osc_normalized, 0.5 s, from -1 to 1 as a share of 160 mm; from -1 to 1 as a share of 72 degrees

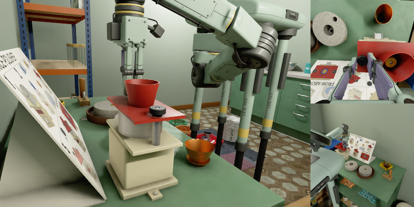R 712 161 1045, 0 0 -100, 16 99 0, 28. Base. Camera 965 590 1135, -60 -76 -26, -79 61 5

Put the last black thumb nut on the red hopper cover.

[-0.004, -0.006, 0.004, 0.000, 0.001, 0.340, 0.29, 0.000, 0.000, 0.000]
